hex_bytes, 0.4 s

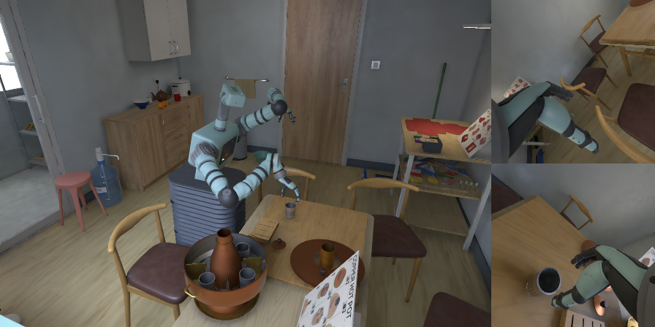R 207 776 1279, 0 100 0, 77 1 -64, 66, tips 13 0 104, 18 79 105, 3 79 106. L 262 590 1948, 0 100 1, -88 0 47, 81, tips 13 10 103, 18 -89 104, 3 -90 105. Base. Camera 1658, -1 42 91, 100 1 0

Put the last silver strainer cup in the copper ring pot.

8957E39018027EB8082CA8008008008008008008008008007FF803800800800800000800800800800800800800800800800800800
